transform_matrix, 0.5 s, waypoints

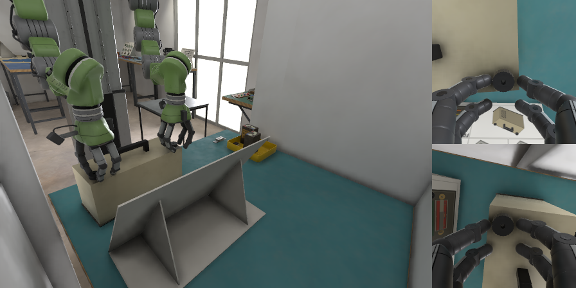R 526 -213 161, 0 0 -100, -98 -22 0, 32, tips 18 -24 147, 18 23 147, -18 23 146, -18 -24 146. L 532 33 162, 0 0 -100, 4 100 0, 31, tips 18 24 146, 18 -23 146, -18 -24 146, -18 23 147. Base. Camera 1054 -349 494, -59 67 -45, 72 69 7
right matrix: 0.222 -0.975 0.002 0.526 -0.975 -0.222 -0.005 -0.213 0.005 -0.001 -1.000 0.161; gripper: 0.032; thumb: 0.018 -0.024 0.147; index: 0.018 0.023 0.147; middle: -0.018 0.023 0.146; ring: -0.018 -0.024 0.146
left matrix: -0.999 0.035 -0.002 0.532 0.035 0.999 -0.003 0.033 0.002 -0.003 -1.000 0.162; gripper: 0.031; thumb: 0.018 0.024 0.146; index: 0.018 -0.023 0.146; middle: -0.018 -0.024 0.146; ring: -0.018 0.023 0.147
base: 0.000 0.000 0.000

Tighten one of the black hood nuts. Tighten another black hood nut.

right matrix: 0.978 -0.208 -0.002 0.512 -0.208 -0.978 -0.007 -0.226 -0.001 0.007 -1.000 0.161; middle: -0.018 0.023 0.147; ring: -0.018 -0.023 0.147
left matrix: -0.444 -0.896 0.001 0.522 -0.896 0.444 -0.002 0.050 0.002 -0.002 -1.000 0.161; thumb: 0.019 0.024 0.146; middle: -0.018 -0.023 0.146
